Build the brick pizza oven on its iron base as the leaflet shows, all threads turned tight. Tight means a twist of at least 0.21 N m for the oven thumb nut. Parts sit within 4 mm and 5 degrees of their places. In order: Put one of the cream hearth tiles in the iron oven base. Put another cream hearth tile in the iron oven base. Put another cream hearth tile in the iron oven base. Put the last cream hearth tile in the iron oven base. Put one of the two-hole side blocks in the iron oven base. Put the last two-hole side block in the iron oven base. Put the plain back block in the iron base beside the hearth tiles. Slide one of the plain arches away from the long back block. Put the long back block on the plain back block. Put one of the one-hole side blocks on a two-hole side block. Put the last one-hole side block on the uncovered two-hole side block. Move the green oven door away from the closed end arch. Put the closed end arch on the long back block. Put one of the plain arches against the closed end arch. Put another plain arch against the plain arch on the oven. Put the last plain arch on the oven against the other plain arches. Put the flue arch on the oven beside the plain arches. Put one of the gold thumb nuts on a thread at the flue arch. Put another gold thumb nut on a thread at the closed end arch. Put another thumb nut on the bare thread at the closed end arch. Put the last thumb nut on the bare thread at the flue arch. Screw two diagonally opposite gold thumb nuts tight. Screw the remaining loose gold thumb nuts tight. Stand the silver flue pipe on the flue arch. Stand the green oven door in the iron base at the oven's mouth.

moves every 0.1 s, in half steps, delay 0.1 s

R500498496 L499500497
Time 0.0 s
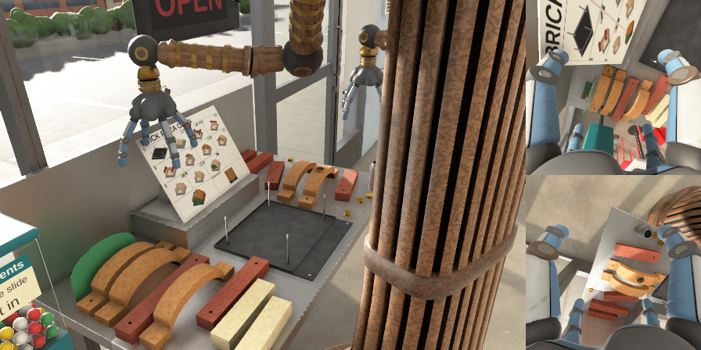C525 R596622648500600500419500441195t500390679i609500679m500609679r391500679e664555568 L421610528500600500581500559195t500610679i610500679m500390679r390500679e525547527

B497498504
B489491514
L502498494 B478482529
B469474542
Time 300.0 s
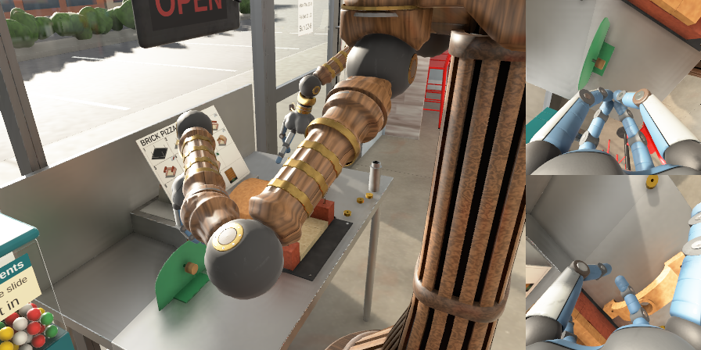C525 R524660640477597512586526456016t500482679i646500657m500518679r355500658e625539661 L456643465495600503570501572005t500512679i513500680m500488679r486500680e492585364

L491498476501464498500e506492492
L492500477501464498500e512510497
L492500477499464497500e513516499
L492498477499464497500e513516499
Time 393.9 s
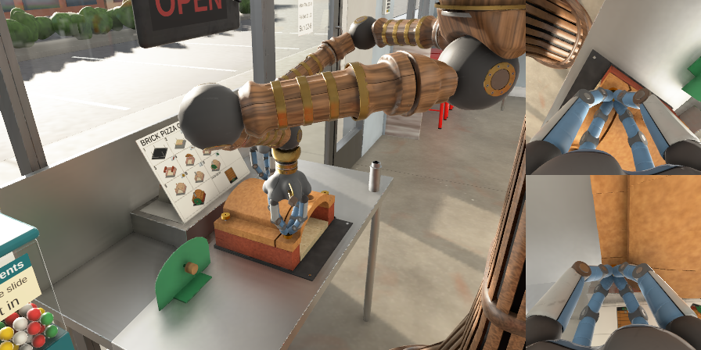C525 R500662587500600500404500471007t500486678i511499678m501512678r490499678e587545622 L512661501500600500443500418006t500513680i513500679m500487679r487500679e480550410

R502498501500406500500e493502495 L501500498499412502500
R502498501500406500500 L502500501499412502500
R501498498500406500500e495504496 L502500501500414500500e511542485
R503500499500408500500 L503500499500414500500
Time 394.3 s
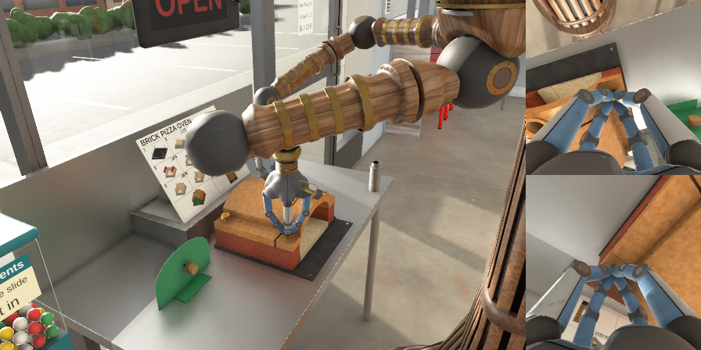C525 R500662587500600500456500410007t500486678i511499678m501512678r490500678e587545621 L512661500500600500515500401006t500513680i513500679m500487679r487500679e483563405

R503498499500408500500e493504495 L503498499500414500500
R503500499500406500500 L503500499500412500500
R503498499499406502500e495504496 L502500501499412502500e516550489
R502500501499406502500 L503500499499414502500
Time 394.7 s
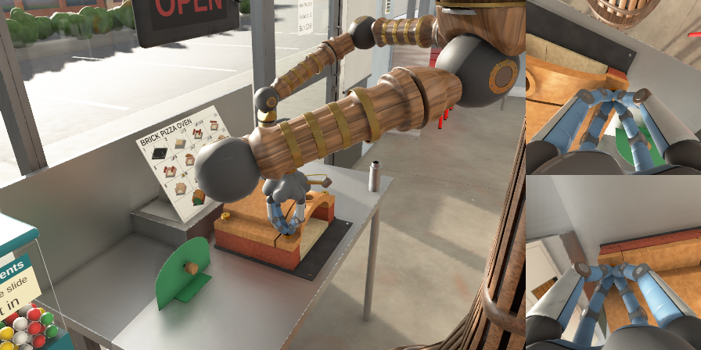C525 R500662587501600500517500401007t500486678i511499678m501512678r490500678e587545621 L512661500501600500567499426006t500513680i513500679m500487679r487500679e486571402

R502498501500406500500e493504495 L502498501499414502500
R503498499500406500500 L502500501502412501500
R503498499500406500500e495502496 L503500499502412501500e525552493
R503500499500406500500 L503500497500414500500
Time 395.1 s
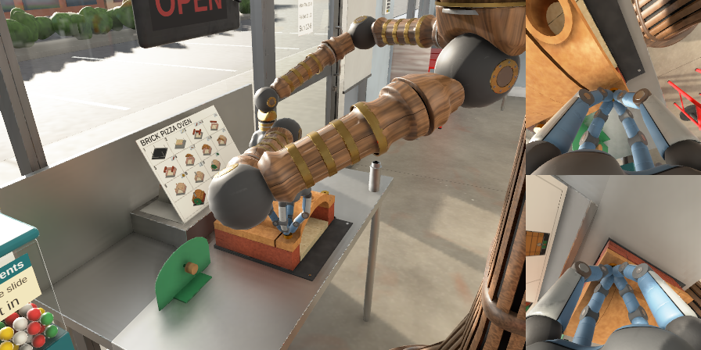C525 R500662587500600500584499445007t500486678i511499678m501512678r490500678e587545621 L512661501500600500600500493006t500513680i513500679m500487679r487500679e492585398

R501498498499408502500e493504495 L503498499500414500500
R502504501499432502500 L502506501499436502500
R502514501500470500500 L502516501499474502500
R503516499500520500500 L504516500500520500500
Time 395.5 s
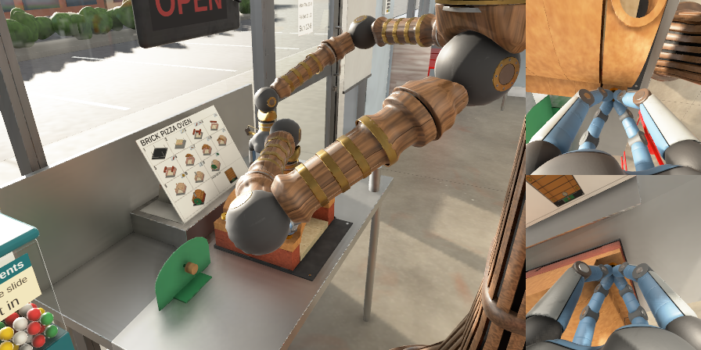C525 R500663587500600500600500500006t500486678i511499678m501512678r490500678e587545621 L512662501500600500589500545006t500513680i513500679m500487679r487500679e497593397

R503514499500564500500t500505498i493501496m500492496r507500496e495514496 L504512500500564500500e470466509
R502514501500588500500t500512494i483501490m499482490r517500490e494510498 L503512499500590500500e461448514
R502514501500596500500t500517490i476501484m499474483r524500483e495512496 L503512499498598499500e465444515
R504514500500598500500m499475484e497512497 L503512499498598499500e471444516
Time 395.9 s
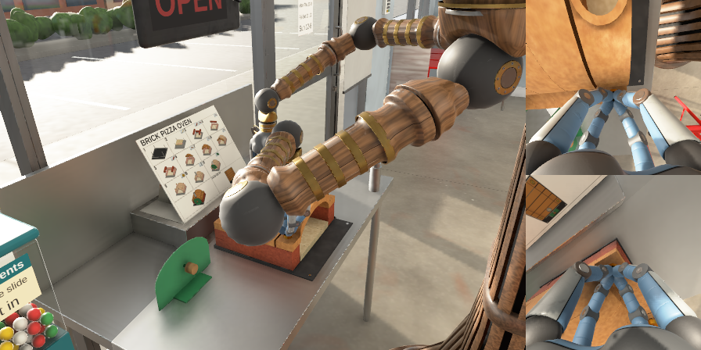C525 R499663587499600500588500453004t500487677i510499677m501511677r492500677e587546621 L512662501499600501600501498006t500513680i513500679m500488679r487501679e490583399

R506512501501598498500t500515491i479501486m499477485r521500485e497512497 L503512499498596499500i499500500r501499500e473446517
R506512501499596497500t500514492i480501487m499478486r520501487e495514496 L503512499498596499500e475448518
R504512500498596499500i481501487r519501487e497512497 L501512498498596499500e478448521
R506512501498598499500i481501488m499479487e497512497 L501512498498596499500e480450522
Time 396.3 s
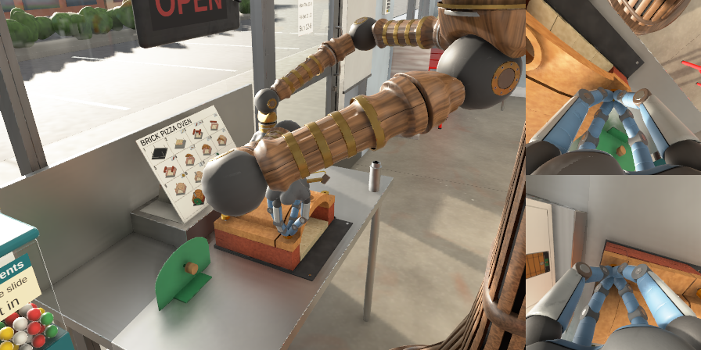C525 R499663587499600500535500406003t500488677i509499676m501510677r492499677e587546621 L512662501500600500573501432005t500513680i513500679m500488679r487501679e485570403

R507512499499598497500t500513493e497514497 L501512498498598499500i499500500r501498500e482452523
R507512499499596497500t500512493i482501488m499480487r518500488e497514497 L501512498500598500500e483450523
R507512499500596500500m499480488e495512496 L501512498500596500500
R507512499500596500500t500511493i483501489m499481488r517500489e495512496 L499512497500596500500
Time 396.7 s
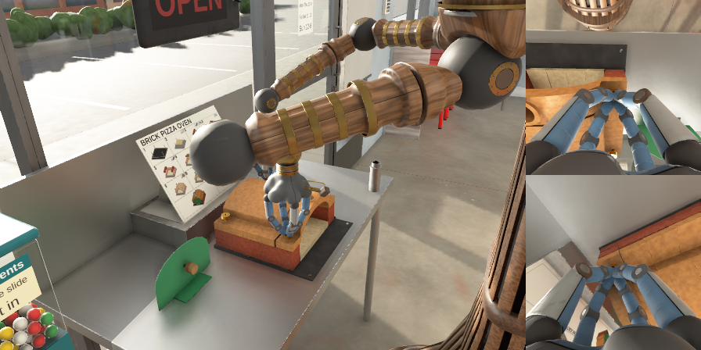C525 R499663587499600500464500407003t500488677i509499677m501510677r492500677e587546621 L512662501500600501509501400005t500513680i513500679m500488679r487501679e481558407

R507512499498596499500t500511494i484501490m499482489e495514496 L498512499500596500500r501497500
R507512499498596499500r516500490e495516496 L500512500499596502500i498500500r501497500
R507512499498598499500e498514499 L500512500499596502500
R507514499498598499500t500510494e498514499 L500512500500598500500m500499500
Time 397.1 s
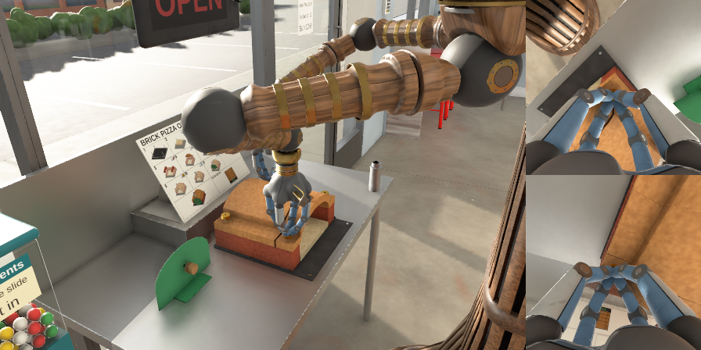C525 R499663587499600501411500454003t500488677i509499677m501510677r491500677e587546621 L512662500500600500441500419005t500513680i513500679m500488679r488501679e479547413

R505514498499596497500i485501490r515500490e499514497 L497512501500596500500
R505514498499596497500t500509495i486501491m499483490e494514493 L499512502502596501500
R505514498498596499500r515500491e499516497 L499512502502596501500i498500499r501497500
R507514499500596500500e497514497 L499512502502596501500m500501500r500499500
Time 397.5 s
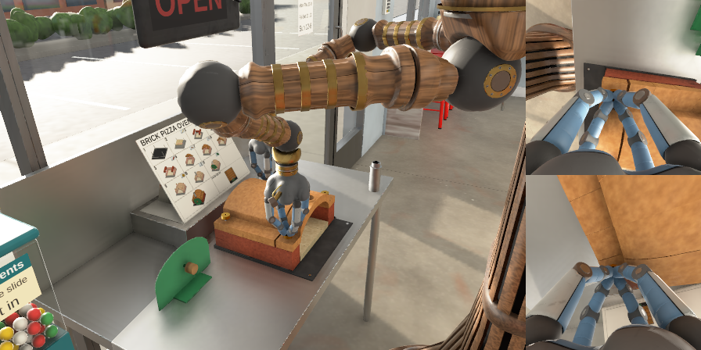C525 R499663587500600500401500516003t500488677i509499677m501510677r491500677e587547621 L512662500500600500405500470006t500513680i513500679m500487679r488500679e478540417

R507514499500596500500e497514497 L501512503502598501500
R505514498498596499500e499514497 L501512503500598500500
R505514498498598499500e499514497 L501512503500596500500i497501499
R505514498500598500500m499484491r514500491e499516497 L501512503502596501500r499500500
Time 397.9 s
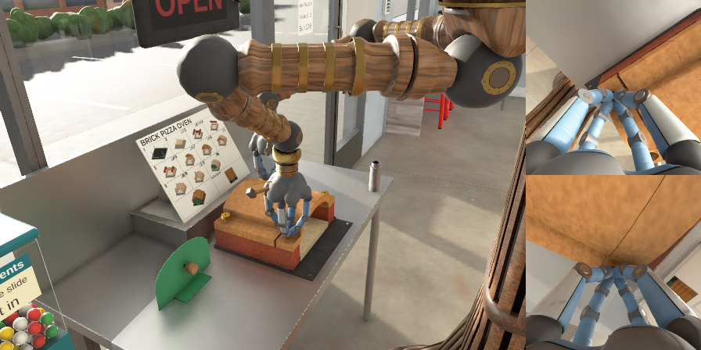C525 R499663587500600500437500577003t500488677i509499677m501510677r491500677e587548621 L512662500500600499409500541006t500513679i513500679m500487679r488500679e478531424

R505514498500596500500e497516497 L501512503503596499500
R505514498498596499500e499514497 L501512503501596498500m500502500
R505514498498596499500e497516497 L501512503503598499500
R505514498500596500500e497516497 L503512503503598499500
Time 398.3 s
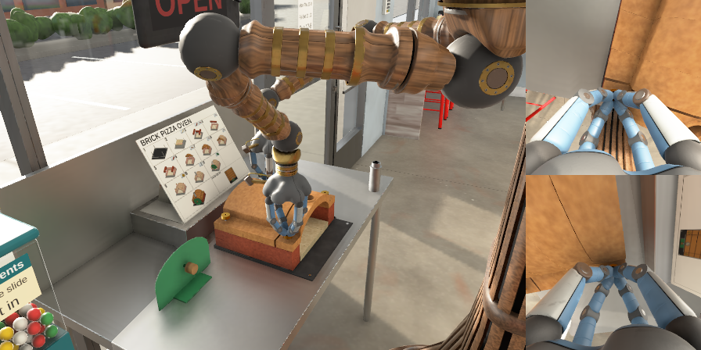C525 R499663587500600500513500599003t500488677i510499677m501510677r491500677e588548621 L512662500500600499467501594006t500513679i512500679m500487679r487500679e479522431

R505514498500596500500t500509495e497516497 L504512502502596501500r501500500
R505514498500568500500i486501492e497514497 L504512502500568500500
R505514498500528500500e495514496 L504512502501528498500
Re495510496 L504512502
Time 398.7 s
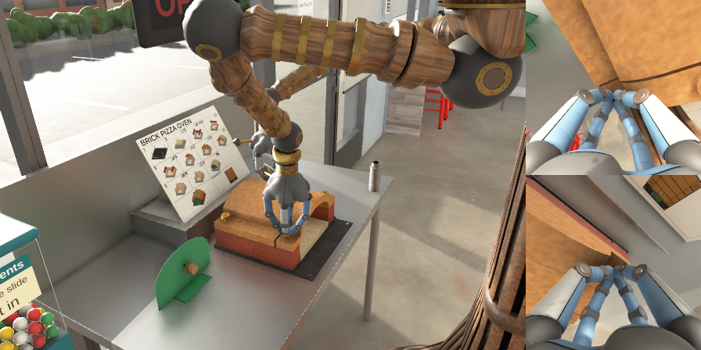C525 R499663587499600500563500578003t500488677i510499677m501510677r491500677e588549622 L512662500499600499521501598006t500513680i512500679m500488679r487500679e480517436

Li497501499
Rm499485491
R505506498 L504504502
R505496498 L504494502
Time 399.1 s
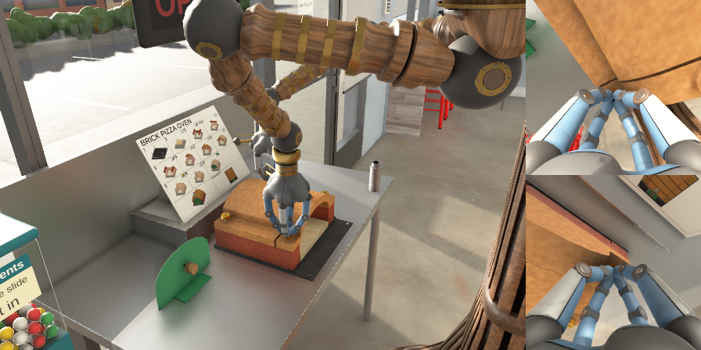C525 R499663587499600500564500576003t500488677i510499677m501510677r491500677e588549622 L512662500500600499523501597006t500513680i512500679m500488679r487500679e480517436

R505492498499474497500t500509495i487501492r513500492 L504490502502474501500i497501499
R503494497500436500500t500509495m499485491e495500496 L504492500502436501500i499500500m501501499
R503496497500414500500t500508495i488501492r512500492 L505496498500414500500i500499500m500500499
R503498497500418500500m499486492e492502494 L503500497500416500500
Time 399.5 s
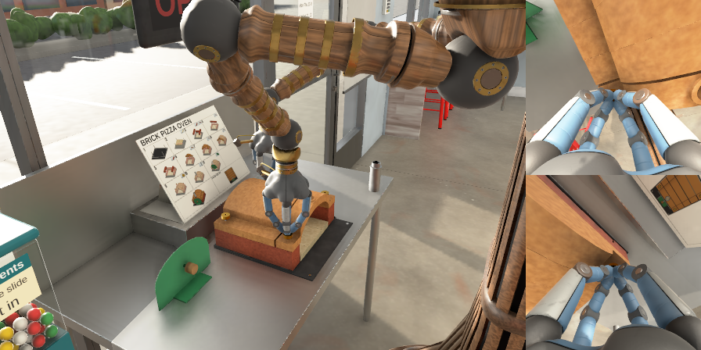C525 R500662588500600500545500589004t500488678i510499677m501511678r491500677e589548622 L512661501500600500500500600006t500513680i512500679m500488679r487500679e480518433

R503500499500454500500i488501493r512500493 L501502498500452500500
R500498500500486500500t500509495i487501492m499485491r513501492 L501500498
Ri486501491m499484490r514500491
R503500499t500508496i489501493m499486492r512500493
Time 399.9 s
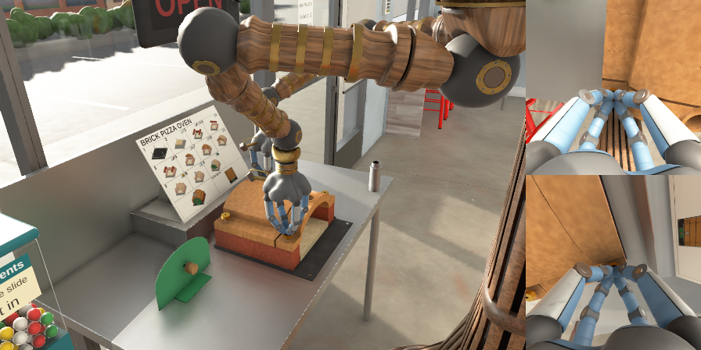C525 R500662587500600500508500600004t500487677i510499677m501511678r491500677e588547622 L512661500500600500462500592007t500513680i512500679m500487679r487500679e479522430

R503498499500500500500t500501499i498501499m500496498r502500499 L503498499500500500500
R503498499500492500500t500500499i500501500m500498499r501500500 L503498499500492500500
R503498499500486500500i499500499r501500499 L501500498500484500500
R503500499500482500500t500502499 L501500498500482500500
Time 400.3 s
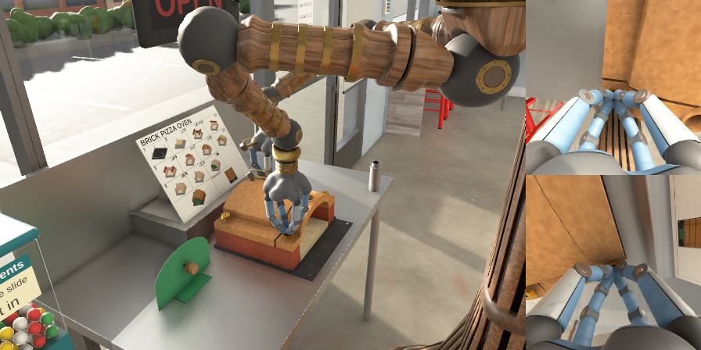C525 R500662587500600500505500600006t500486678i511499678m501512678r490499678e589548622 L512661501500600500460500592007t500513680i512500679m500487679r487500679e479522429

R500500500500478500500 L503500499502478501500
R502500501500454500500e493502495 L503500499502454501500
R503498499500426500500i498501499 L503500499500426500500
R501498498502412501500e493500495 L503500499500412500500e497532481
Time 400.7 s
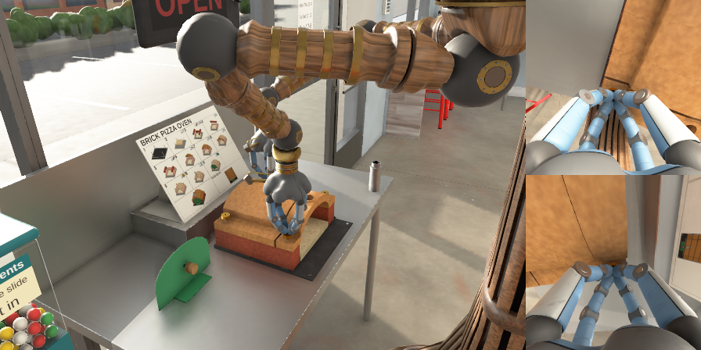C525 R500662588500600500482500598007t500486678i511498677m501512678r490499678e588548622 L512661501500600500440500580007t500513680i512500679m500487679r487500679e479525427

R501500498500408500500m500496498 L503500499500408500500
R503498499500408500500e493500495 L501500498500408500500
R503498499499410502500 L501500498500410500500
R501498498500410500500e493502495 L503500499499410502500e501536483
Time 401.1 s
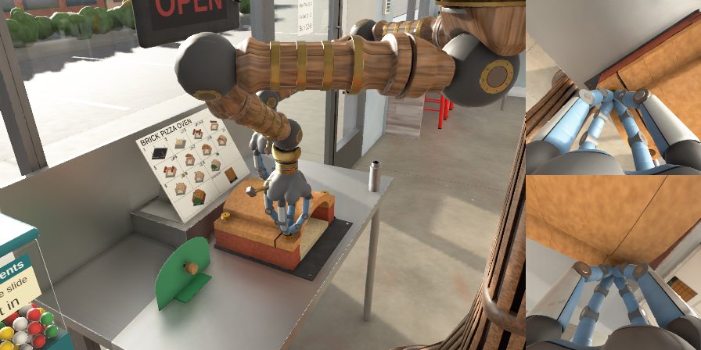C525 R500662588500600500423500564007t500486678i511499677m501512678r490499678e588547622 L512661501500600500403500522007t500513680i513500679m500487679r487500679e478532421

R503500499500408500500 L503500499500408500500
R503498499500408500500e493502495 L503500499500408500500e500538480
R503498499500410500500 L502498501500410500500
R501498498500410500500e492502494 L503498499500410500500
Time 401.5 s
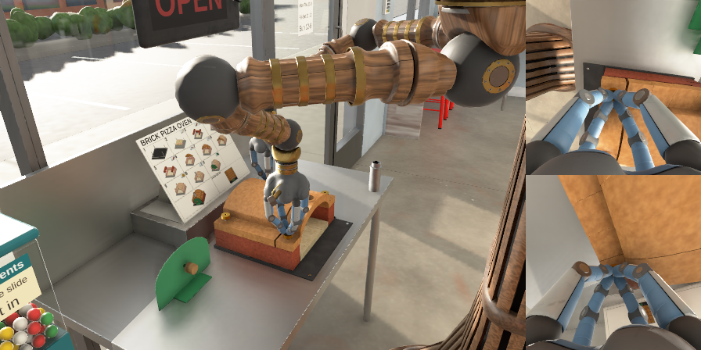C525 R500662587500600500400500499007t500486678i511499677m501512678r490499678e588546622 L512661500500600500411500454007t500513680i513500679m500487679r487500679e478540416

R503500499500408500500 L503500499500408500500
R503498499500408500500r503501499e493502495 L503500499500408500500e505540483
R503500499500410500500 L502500501500410500500
R502498501500410500500i497501499e492502494 L502500501500410500500
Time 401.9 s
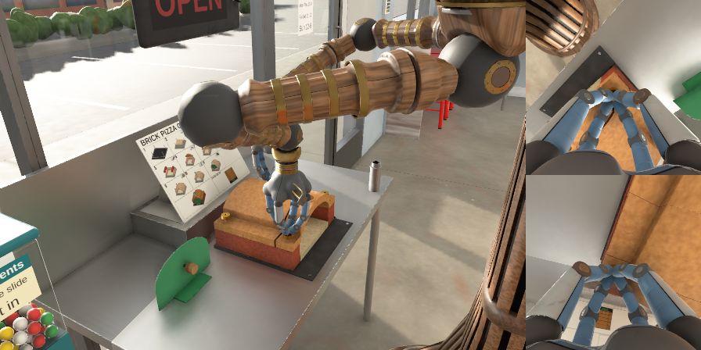C525 R500662587500600500424500435007t500486678i511499677m501512678r490499678e588546622 L512661500500600500462500407007t500513680i513500679m500487679r487500679e479549410

R503500499500408500500 L503500499500408500500
R501498498502408501500e493502495 L503500499500408500500e511546485
R503500499500410500500 L503500499500410500500
R502498501500410500500e493502495 L501498498500410500500
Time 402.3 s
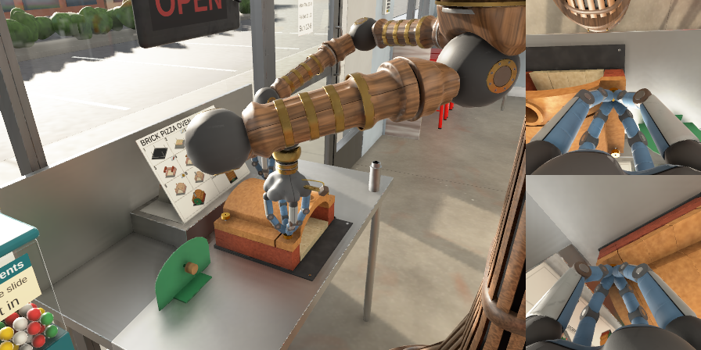C525 R500662587500600500485500401007t500486678i511499678m501512678r490500678e588546622 L512661501500600500531500405007t500513680i513500679m500487679r487500679e482559406

R504498500500408500500 L502498501500408500500
R503498499500408500500e495502496 L503500499499408502500e516550489
R503500499500410500500 L503500499499410502500
R502498501499410502500e496502498 L502498501500410500500
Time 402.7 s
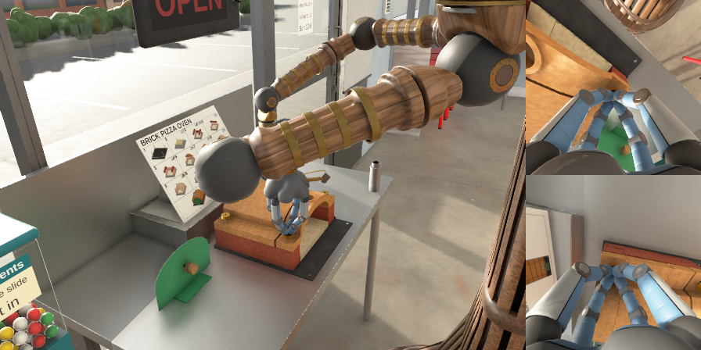C525 R500662587500600500552500415007t500486678i511499678m501512678r490500678e587545621 L512661500500600500586500448007t500513680i513500679m500487679r487500679e485570402

R502498501499408502500 L502500501500410500500e522552490
R503498499500408500500 L503500499500410500500
R501496498500410500500 L503498499500408500500e528552495
R503504499500430500500 L503504499499430502500
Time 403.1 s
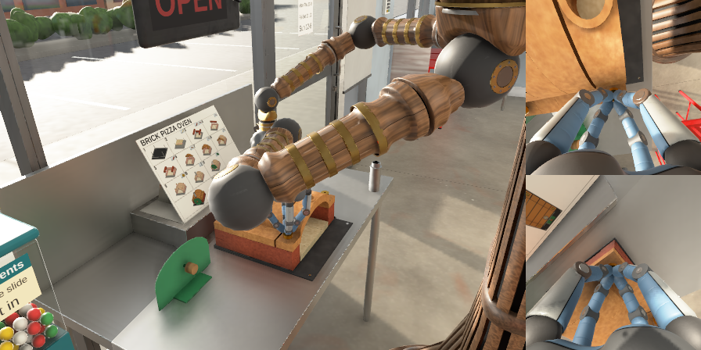C525 R500662587500600500597500477007t500486678i511499678m501512678r490500678e587545621 L512661500501600500597499524007t500513680i513500679m500487679r487500679e492585398

R502508501500468500500 L502510501499468502500
R502510501 L503512499
hold
R502506501502500501500t500507497i491501495m500489494r509500494
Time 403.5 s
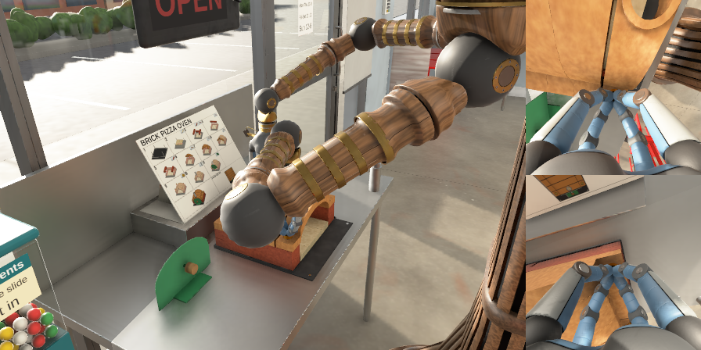C525 R500663587501600500600499501007t500486678i511499678m501512678r490500678e587546621 L512662501500600500589500546007t500513680i512500679m500487679r487500679e494589398

Rt500512494i484501490m499482489r516500490 Li500501500
Rt500513493i482501489m499480488r518500489
R504506500500522500500i484501490m499481489r516500490 L503504499500522500500
R504508500500560500500t500510494m499482489e497508497 L503506499500560500500e478462510
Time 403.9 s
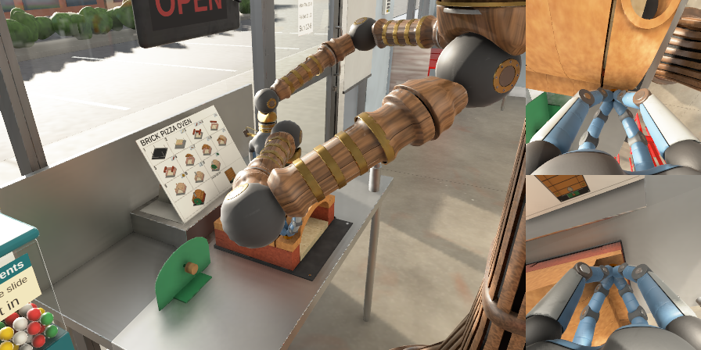C525 R499663587500600500600500501004t500488677i509499677m501511678r491500677e587546621 L512662500500600500589500546007t500513680i512500679m500487679r487500679e494589398

R504510500500586500500i486501491m499484490r514500491e495508496 L503506499500586500500i500501499
R504512500500594500500t500509495i487501492m499484491e497510497 L503508499498594499500
R504512502500594500500m499485491r513501492e497514497 L503510499498594499500
R504514502498594499500e495514496 L502510501500594500500i499501500r500499500
